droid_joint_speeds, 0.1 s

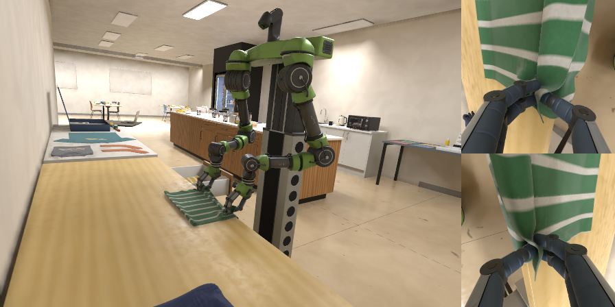R joints -26 -33 121 0 -89 26, 320 -148 818, 64 0 -77, 77 0 64, 0, tips 0 -6 143, 12 1 145, -12 1 145. L joints -23 -34 122 0 -88 23, 320 158 817, 64 0 -76, -76 0 -64, 0, tips 0 4 142, 12 -5 144, -12 -5 145. Torso joints 675. Base. Camera 917 1040 1309, -54 -82 -21, -84 53 7

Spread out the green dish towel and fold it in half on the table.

[-0.10, -0.11, 0.09, -0.03, 0.10, 0.10, 1.00, 0.000, 0.000, 0.000, 0.000, 0.000, 0.000, 0.000, 0.000, 0.000, -0.21, -0.14, 0.05, -0.11, 0.25, 0.22, 1.00, 0.000, 0.000, 0.000, 0.000, 0.000, 0.000, 0.000, 0.000, 0.000, 0.000, 0.000, 0.000, 0.00]
